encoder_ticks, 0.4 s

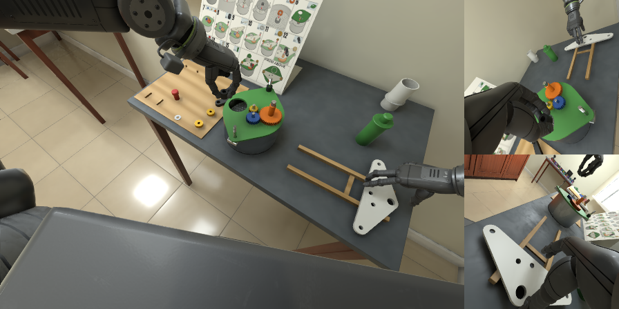R joints 105 105 -116 125 110 -59 -56, 328 -339 50, 0 0 -100, 38 92 0, 81, tips 12 -11 103, 20 90 104, 6 89 105, -8 34 55, -18 33 50. L joints 126 50 -116 123 106 -44 7, 433 86 198, 1 1 -100, -48 88 0, 10, tips 13 -28 104, 20 -50 106, 5 -52 105, -8 -35 47, -18 -35 43. Torso joints 684. Base. Head 10 60. Camera 118 11 487, 49 9 -87, 17 -98 0
3241,3242,731,3474,3302,1380,1412,81,12,-11,103,20,90,104,6,89,105,-8,34,55,-18,33,50,3484,2620,732,3448,3254,1542,2127,10,13,-28,104,20,-50,106,5,-52,105,-8,-35,47,-18,-35,43,684,0,0,2048,2163,2731

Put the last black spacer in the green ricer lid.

3241,3241,730,3474,3302,1381,1412,81,13,-11,103,20,90,104,6,89,105,-8,34,55,-18,33,49,3474,2578,701,3542,3143,1617,2252,0,13,-40,100,19,-44,103,5,-45,103,-8,-35,47,-18,-35,42,684,0,0,2048,2163,2731
